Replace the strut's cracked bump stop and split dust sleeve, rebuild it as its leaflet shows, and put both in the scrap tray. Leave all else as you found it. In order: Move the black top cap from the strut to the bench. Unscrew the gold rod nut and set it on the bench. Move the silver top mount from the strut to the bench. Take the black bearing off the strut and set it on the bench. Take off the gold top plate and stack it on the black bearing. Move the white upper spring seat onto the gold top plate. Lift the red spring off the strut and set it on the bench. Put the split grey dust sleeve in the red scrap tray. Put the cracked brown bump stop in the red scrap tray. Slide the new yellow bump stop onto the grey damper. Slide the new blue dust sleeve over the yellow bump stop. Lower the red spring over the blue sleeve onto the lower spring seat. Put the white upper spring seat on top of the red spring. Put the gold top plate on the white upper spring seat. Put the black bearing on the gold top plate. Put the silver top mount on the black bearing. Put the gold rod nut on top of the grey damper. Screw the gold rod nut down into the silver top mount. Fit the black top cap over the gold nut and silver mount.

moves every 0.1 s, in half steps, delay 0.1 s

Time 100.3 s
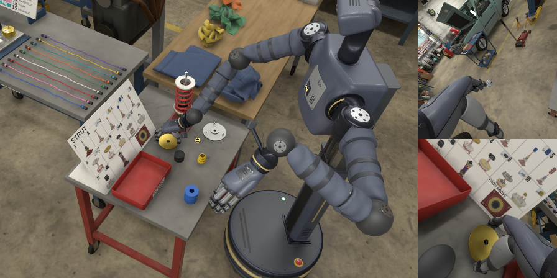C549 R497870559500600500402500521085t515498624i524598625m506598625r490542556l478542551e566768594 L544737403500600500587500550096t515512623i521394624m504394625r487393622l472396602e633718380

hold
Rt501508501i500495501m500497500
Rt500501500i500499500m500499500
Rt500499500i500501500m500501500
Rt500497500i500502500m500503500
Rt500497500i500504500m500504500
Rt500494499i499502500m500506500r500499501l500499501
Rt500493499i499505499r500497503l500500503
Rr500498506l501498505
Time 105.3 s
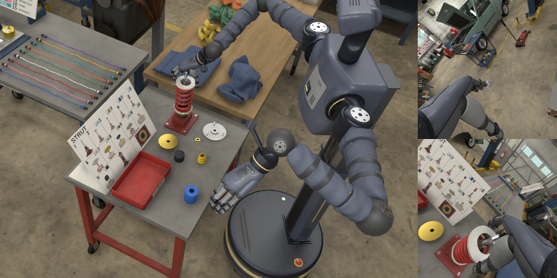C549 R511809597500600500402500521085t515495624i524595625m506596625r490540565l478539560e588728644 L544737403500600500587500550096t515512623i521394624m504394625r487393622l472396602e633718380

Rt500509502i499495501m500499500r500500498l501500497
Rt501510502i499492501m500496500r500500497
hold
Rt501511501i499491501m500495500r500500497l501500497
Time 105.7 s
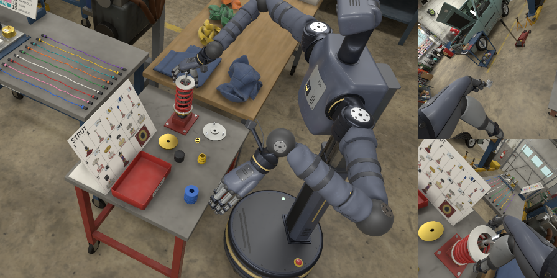C549 R511809597500600500402500521085t515497625i524596625m506597625r490540564l479539557e588728644 L544737403500600500587500550096t515512623i521394624m504394625r487393622l472396602e633718380

Rm500496500r500500497
hold
R500496500r500500497l500500498
R500482500
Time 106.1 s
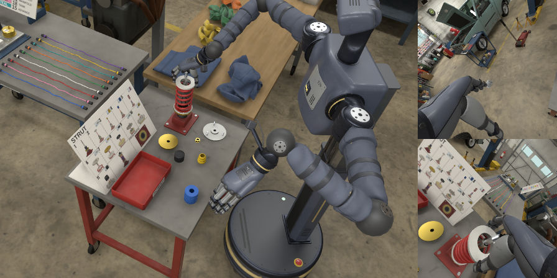C549 R511809597500600500402500521084t515497625i524596625m506596625r491540560l480539555e588728644 L544737403500600500587500550096t515512623i521394624m504394625r487393622l472396602e633718380

R500468500
R500458500r499501498l500501498
R500448500
R500432500
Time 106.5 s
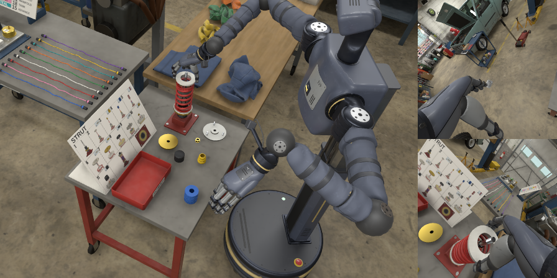C549 R511802597500600500402500521084t515497625i524596625m506596625r490540558l479540552e589726645 L544737403500600500587500550096t515512623i521394624m504394625r487393622l472396602e633718380

R500420498
R498414496r500502499l500501499
R495422487e498474500 Le502500500
R489448473e479478488
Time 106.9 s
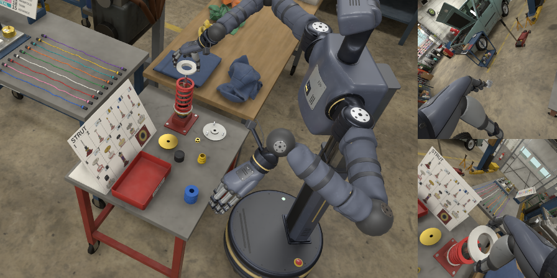C549 R511784596500600500402500521084t515497625i524596625m506596625r490541557l479541551e592722647 L544737403500600500587500550096t515512623i521394624m504394625r487393622l472396602e633718380

R482482454
R476520439
R471548431
R471568431
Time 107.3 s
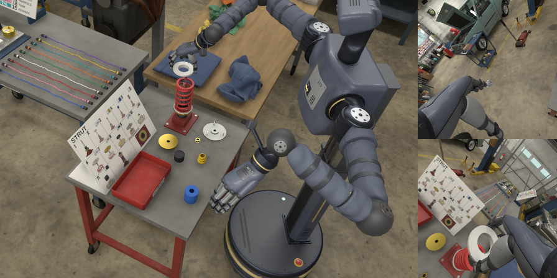C549 R507783585500600500402500521084t515497625i524596625m506596625r490542556l478541551e584719643 L544737403500600500587500550096t515512623i521394624m504394625r487393622l472396602e633718380

R474578433
R478586440e445532446
R481590448
R482592454
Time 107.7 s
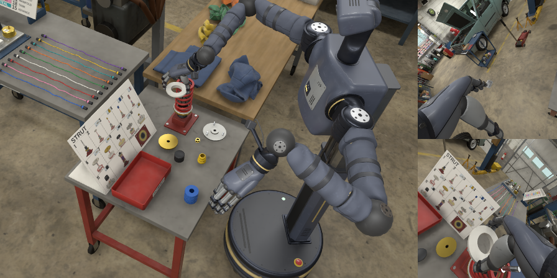C549 R501801571501600501402500521084t515497625i524596625m506596625r490542556l478541551e571726631 L544737403500600500587500550096t515512623i521394624m504394625r487393622l472396602e633718380

R486598460
R489602469e477554451
R490604475e483554452
R492604479e487560450
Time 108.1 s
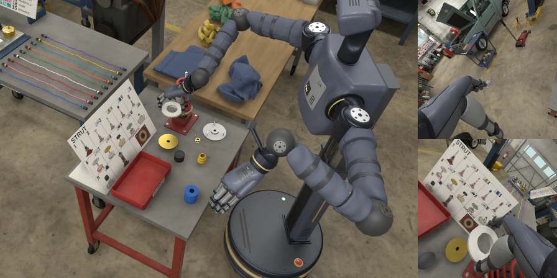C549 R498823563501600501402501521084t515497625i524596625m506596625r490542556l478541551e564737620 L544737403500600500587500550096t515512623i521394624m504394625r487393622l472396602e633718380

R494606483e493564451
R495606489e499562454
R497604494e503560452
R498598498e507558452
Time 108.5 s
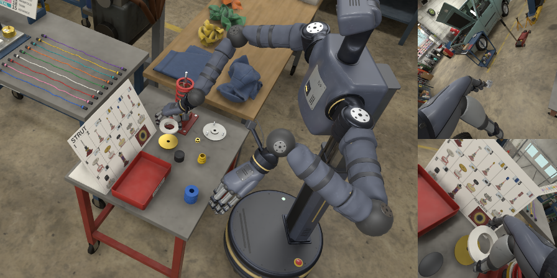C549 R497846559501600500402501521084t515497625i524596625m506596625r490542556l478541551e562750609 L544738403500600500587500550096t515512623i521394624m504394625r487393622l472396602e633718380

R500584500e510552457
R502566502e509542465
R500546502
R500532500
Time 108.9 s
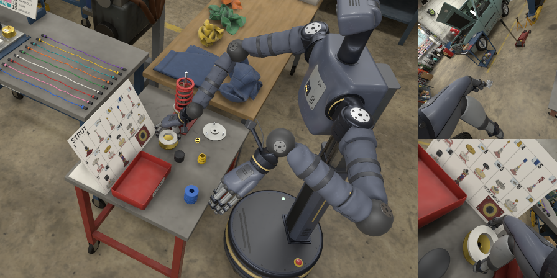C549 R497863559501600500402500521084t515497625i524596625m506596625r490542556l478541551e563762599 L544737403500600500587500550096t515512623i521394624m504394625r487393622l472396602e633718380

R500518500
R500508500
hold
hold
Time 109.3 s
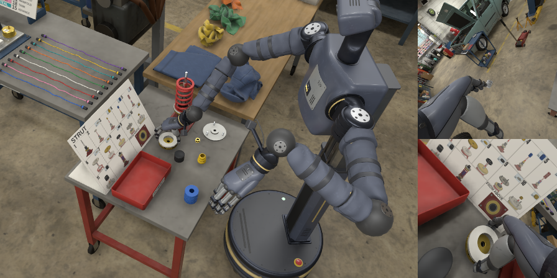C549 R497867559500600500402500521084t515497625i524596625m506596625r490542556l478541551e564765596 L544737403500600500587500550096t515512623i521394624m504394625r487393622l472396602e633718380

hold
Rt500507501i500495501m500498500
Rt500501500i500499500m500499500
Rt500499500i500501500m500501500
Rt500498500i500503500m500503500
Rt500497500i500504500m500504500
Rt500495499i500507500m500507500r500499501l500499501
Rt500494499i500507499m500508500r500497503l501498503
Rr500499506l500498505
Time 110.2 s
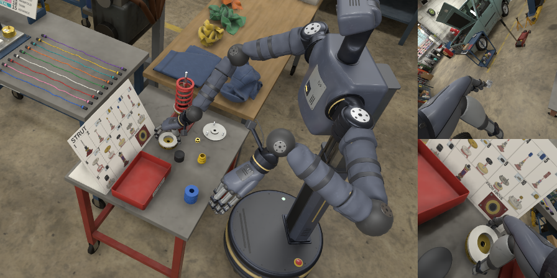C549 R497867559500600500402500521094t515492624i524601625m506601625r490542556l478541551e564765596 L544737403500600500587500550096t515512623i521394624m504394625r487393622l472396602e633718380

Rr500499505
Rr500500504l500500502
R500490500l500501503
R500470500498502500500r500500502
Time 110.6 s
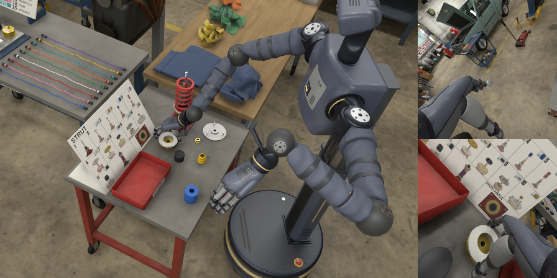C549 R497867559500600500402500521096t515488623i524606624m506606625r490540562l478539556e564765596 L544737403500600500587500550096t515512623i521394624m504394625r487393622l472396602e633718380

R500444502496510502500r500500502
R502420504493522505500r500500502l501500501e494458546
R504404504491530507500e495454548
R503396506489532507500r500501501l501499501e499456546
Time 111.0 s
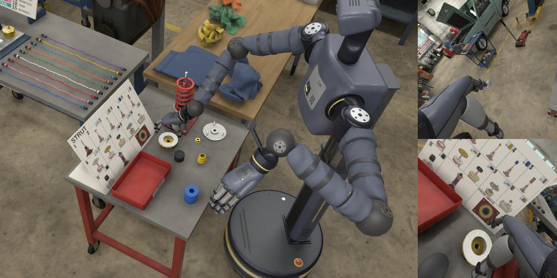C549 R497855559498600498404499529096t515488623i524606624m506606625r490540565l478540558e563759603 L544737403500600500587500550096t515512623i521394624m504394625r487393622l472396602e633718380

R505396509489534507500e502460542
R507396513489534509500e502460538
R509398515491534509500e504462537
R508398519491534509500e505464533
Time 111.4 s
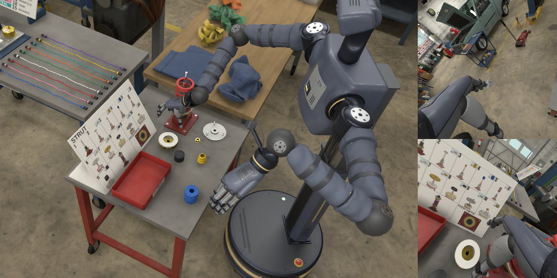C549 R497833561490599491415496552096t515488623i524606624m506606625r490540566l479539559e564750613 L544737403500600500587500550096t515512623i521394624m504394625r487393622l472396602e633718380

R512400523493534509500e507466531
R513400531493534511500e509466531
R516406538495534512500e513468533
R521412548495534512500e517470534
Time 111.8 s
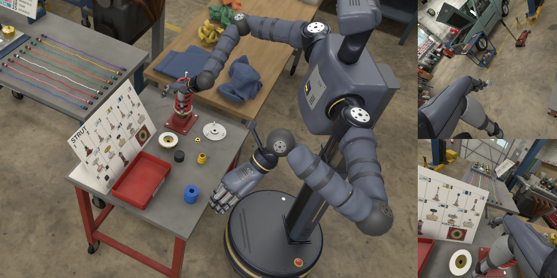C549 R499810566479597489431493572096t515488623i524606624m506607625r490540566l479539559e565742620 L544737403500600500587500550096t515512623i521394624m504394625r487393622l472396602e633718380

R527418557495534512500
R529430569497534512500
R533444578499534512500
R534456582499534512500
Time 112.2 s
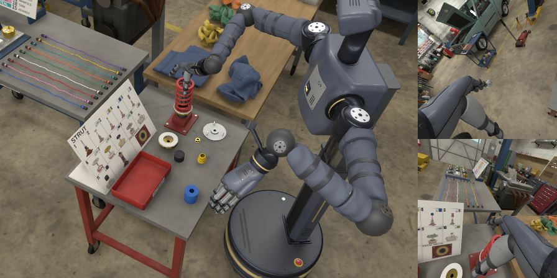C549 R504792578467594493453490588096t515488623i524606624m506607625r490540566l479539559e571736629 L544737403500600500587500550096t515512623i521394624m504394625r487393622l472396602e633718380

R531472575499530512500e537486536
R524500559499524510500e528494525
R516530538499518506500e515510510
R508562517502512504500e501526494
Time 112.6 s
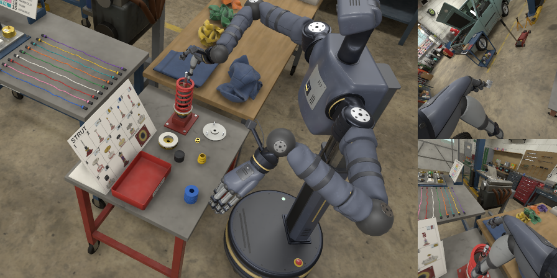C549 R511786595458591500474488596096t515488623i524606624m506607625r490540566l479539559e579734637 L544737403500600500587500550096t515512623i521394624m504394625r487393622l472396602e633718380

R502580504502508502500e491530485
R500588500
R500584500
R502570500
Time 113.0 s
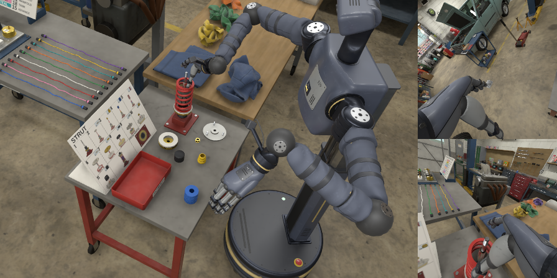C549 R511802597456590503481487597096t515488623i524606624m506607625r490540566l479539559e578740635 L544737403500600500587500550096t515512623i521394624m504394625r487393622l472396602e633718380

R502550500
R500534500
R500522500
hold
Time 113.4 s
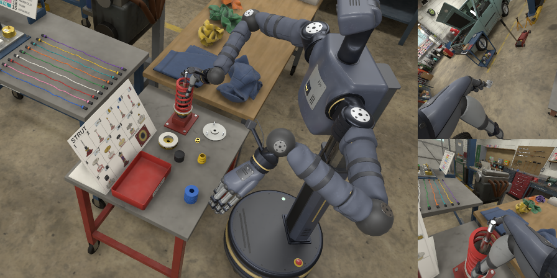C549 R511814597456590503481487597096t515488623i524606624m506607625r490540566l479539559e578746633 L544737403500600500587500550096t515512623i521394624m504394625r487393622l472396602e633718380

hold
Rr500499501
Rr500499502
Rt500505501i500492501m500495500r500500501
hold
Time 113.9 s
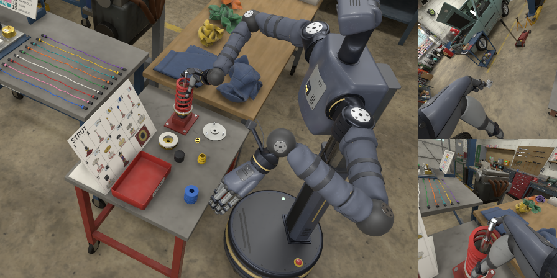C549 R512815597457590503481487597096t515488623i524606624m506606625r490540565l479539559e578746632 L544737403500600500587500550096t515512623i521394624m504394625r487393622l472396602e633718380

Ri500493501m500495500
Rt500506500i500497500m500495500
Rm500495500
Rt500507501i500497500m500497500
Rt500501500i500501500m500498500
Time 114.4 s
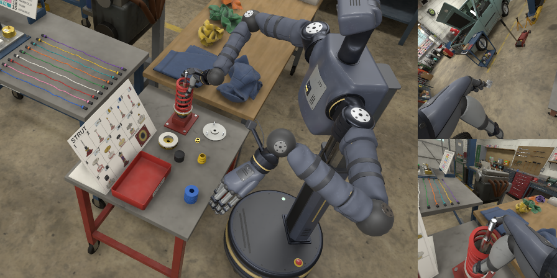C549 R512815597457590503481487597086t515497624i524596625m506599625r490540565l479539559e578746632 L544737403500600500587500550096t515512623i521394624m504394625r487393622l472396602e633718380

Ri500501500
Ri500501500
Rr500499502
hold
Rt500508500i500493500m500493500r500500501
Rt500513500i500488500m500488500
R500506500t500509500i500488500m500488500
Rt500499500i500501500m500488500
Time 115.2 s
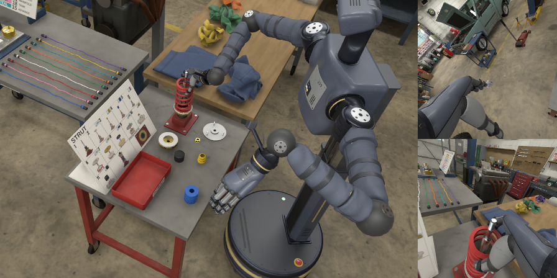C549 R512815597457590503481487597073t515502624i524590625m506588625r490540565l479539559e578746632 L544737403500600500587500550096t515512623i521394624m504394625r487393622l472396602e633718380

Rt500506501i499498500m501500500
Rt500519500i499492500m500497499r500500499l500500499
Rt501531498i499485500m500492498r500500497l500500497
Rt502535497i499483500m499489498
Rt502535496i499482500m499487498r500500497
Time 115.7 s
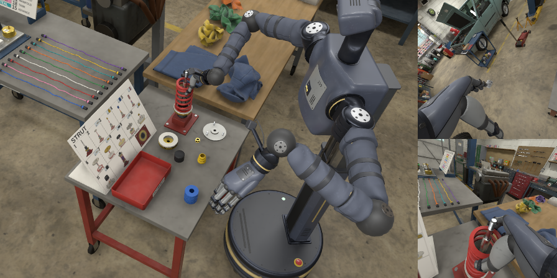C549 R512815597457590503480487597069t515503624i524590625m506584625r490541564l479539558e578746632 L544737403500600500587500550096t515512623i521394624m504394625r487393622l472396602e633718380

Rt502534496r500500497l501501498
Rl501501498
Ri498481499r500500497l501501498
Rt502533496l500500498
hold
Rm500486497r500501497l500500498
R500498500
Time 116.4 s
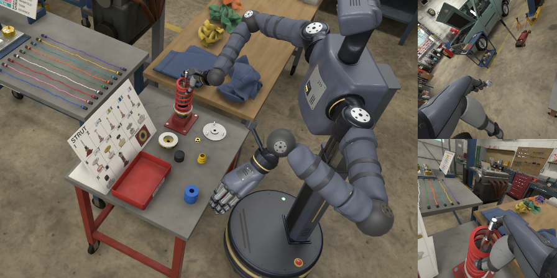C549 R512815597456590504481486597068t515504624i524590625m506584625r490541559l479540553e578746632 L544737403500600500587500550096t515512623i521394624m504394625r487393622l472396602e633718380

R500486500
R500472502r499501499l500501499e501482508
R500456500e503476512
R500444500t505533496m499490499r499501499e503474512
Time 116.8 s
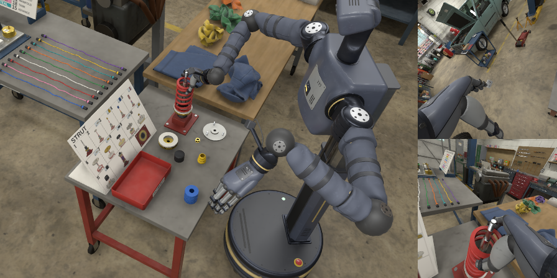C549 R511813597457590503480487597066t513504624i524590625m507581624r490542557l479540552e578745633 L544737403500600500587500550096t515512623i521394624m504394625r487393622l472396602e633718380

R502430498500500502500
R504422498t506534496m500493500l500501499
R502424498
R500428500
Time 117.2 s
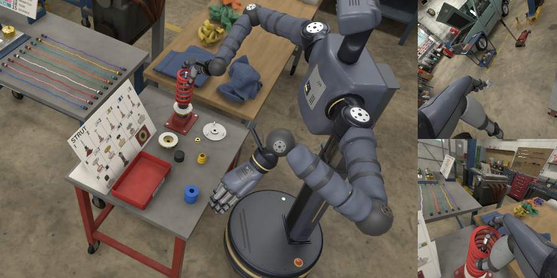C549 R512800597456590503481487597065t514504624i524590625m506579624r490543556l478541551e579740636 L544737403500600500587500550096t515512623i521394624m504394625r487393622l472396602e633718380

R500426500e501470508
R502418498e501468508
R502406496e501466508
R504398498e501462508
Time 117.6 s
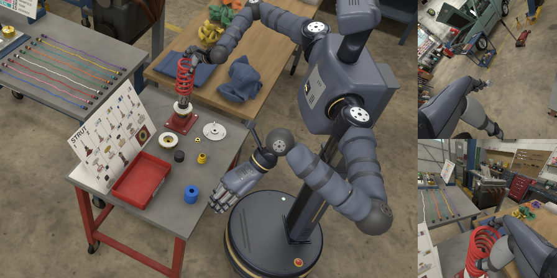C549 R511785597456590503481487597065t514504624i524590625m506579624r490543556l478542551e579734638 L544737403500600500587500550096t515512623i521394624m504394625r487393622l472396602e633718380

R502394500e500464504
R500396502500498500500e500466502
R498400504500494500500e505462509
R493416511500492500500e507466507
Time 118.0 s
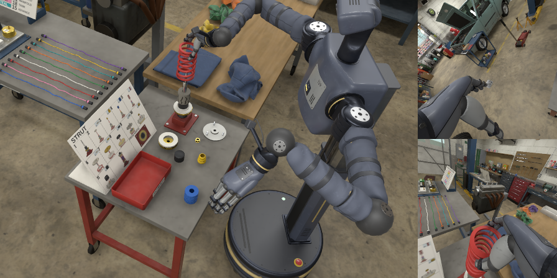C549 R511763597456590503480487597065t515504624i524590625m506579624r490543556l478542551e579726639 L544737403500600500587500550096t515512623i521394624m504394625r487393622l472396602e633717380

R480446524500494500500e513480511
R466486539500492502500e521496514
R457526550500490502500e525508516
R452554558500488502500e526512517
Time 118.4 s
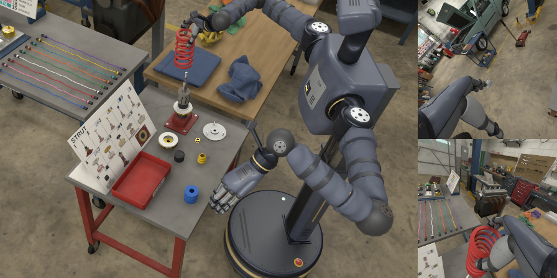C549 R506752602456590500474487596065t515504624i524590625m506579624r490543556l478542551e582722641 L544737403500600500587500550096t515512623i521394624m504394625r487393622l472396602e633717380

R452570558500486500500e525520514
R455578554500486502500e519522510
R461586546500488502500e512520505
R468590539502488502500e508522503
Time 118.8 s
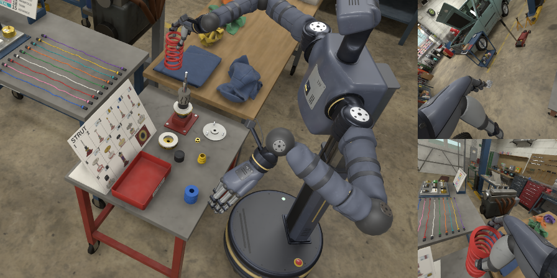C549 R495767614457590496465488593065t515504624i524590625m506579624r490543556l478542551e587726644 L544737403500600500587500550096t515512623i521394624m504394625r487393622l472396602e633718380

R473594531502486502500e502528498
R477598528500486502500e498526496
R482600522500486502500
R486602519500486502500
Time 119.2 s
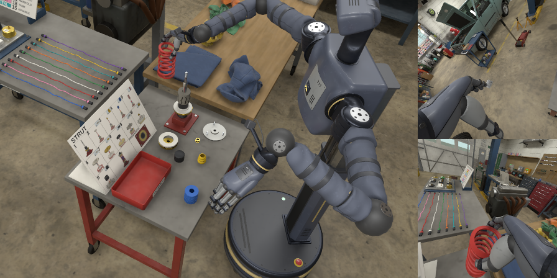C549 R488789622457590492456487589065t515504624i524590625m506579624r490543556l478542551e588731644 L544737403500600500587500550096t515512623i521394624m504394625r487393622l472396602e633718380

R491604513500486500500
R495604512500486500500
R497604508500488502500e484540478
R497602506500488502500e482542474
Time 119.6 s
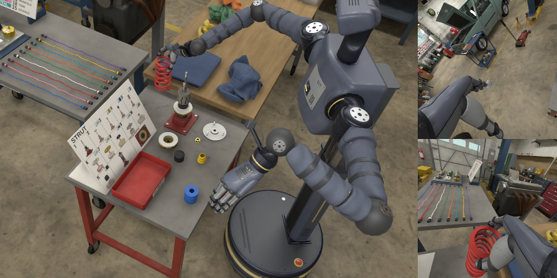C549 R485812626459590487447488584065t515504624i524590625m506579624r490543556l478542551e586739641 L544737403500600500587500550096t515512623i521394624m504394625r487393622l472396602e633718380

R500596502500488500500e485546472
R504584500500490500500e487546473
R504566498500494502500e488538475
R504546498
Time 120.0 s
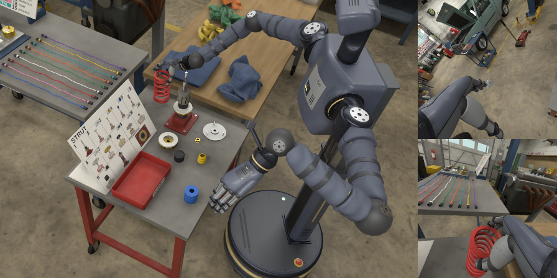C549 R484834627460590484440488579065t515504624i524590625m506579624r490543556l478542551e582749635 L544737403500600500587500550096t515512623i521394624m504394625r487393622l472396602e633718380

R506528499500498500500
R504512500
R504504500i498480499m500495500
hold
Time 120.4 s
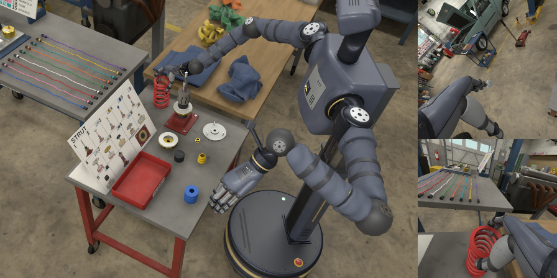C549 R484841626460590483438487578065t515504624i524590625m506579624r489543556l478542551e581753632 L544737403500600500587500550096t515512623i521394624m504394625r487393622l472396602e633718380

hold
hold
R502508500t503520499i498488500m500497500
Rt500503500i500498500m500499500
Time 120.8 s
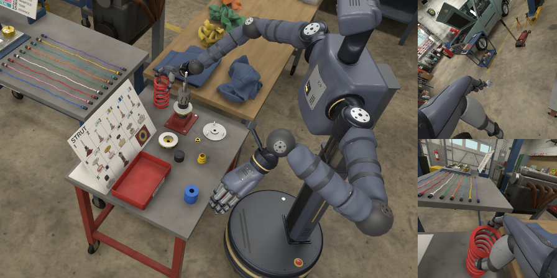C549 R484842626460590483438487578065t515505624i524590625m506579624r489543556l478542551e581754631 L544737403500600500587500550096t515512623i521394624m504394625r487393622l472396602e633718380

Rt500499500i500501500m500501500
Rt499498500i500502500m500503500
Rt499497500i500503500m500504501
Rt499495500i500505500m500510501r500499502l500499501
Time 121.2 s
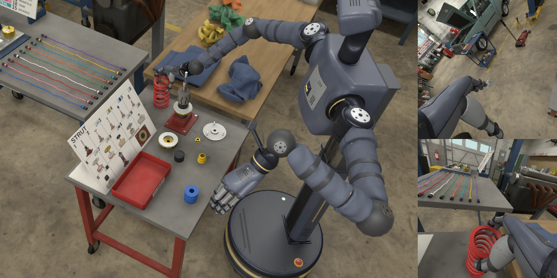C549 R484842626460590483438487578069t516502624i524593625m506579623r489543556l478542550e581754631 L544738403500600500587500550096t515512623i521394624m504394625r487393622l472396602e633718380

Rt500488499i499510500m500526501r500499504l501497503
Rt500488498m499533500r500499505l500499504
R500506502500502500500t500491499i500506500m499536499r501498509l501498504
Ri500503499m500515499r500500505l501499505
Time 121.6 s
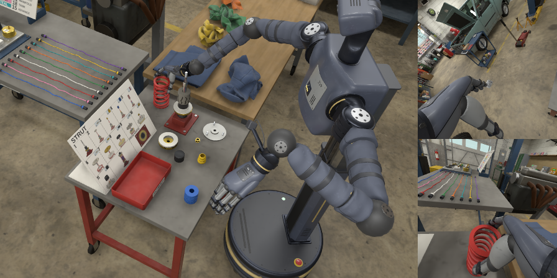C549 R485842626460590483438487578095t515491623i523603625m506599625r490542559l478540553e581754631 L544737402500600500587500550096t515512623i521394624m504394625r487393622l472396602e633718380

Rm500498501r500501504l501499504
Rm500492502r500500504l500501503
R498496498m500493502r500500504l500500502
R498478498r500499504
